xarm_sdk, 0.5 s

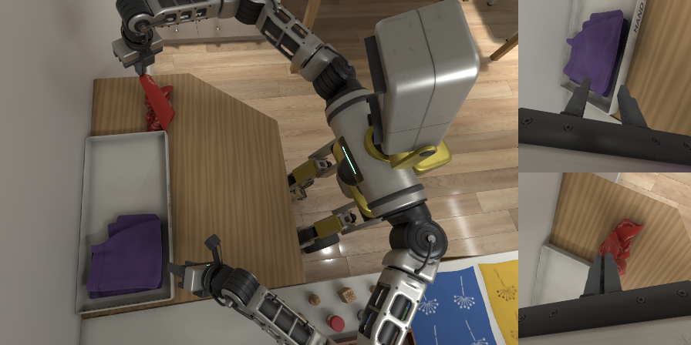R 531 -454 1010, 22 -15 -96, -91 -40 -14, 3. L 575 91 930, 60 -43 -67, -69 14 -71, 41. Base. Camera 448 139 1688, -18 -28 -94, -94 34 8
right.set_servo_cartesian([531.2, -454.4, 1009.5, -171.5, -12.7, -68.3])
right.set_gripper_position(19)
left.set_servo_cartesian([575.0, 91.4, 929.6, -133.7, -12.2, -113.9])
left.set_gripper_position(314)
base.move(0.0, 0.0, 0.0)

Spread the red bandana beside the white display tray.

right.set_servo_cartesian([504.4, -419.9, 1068.2, -165.7, -12.7, -72.6])
right.set_gripper_position(0)
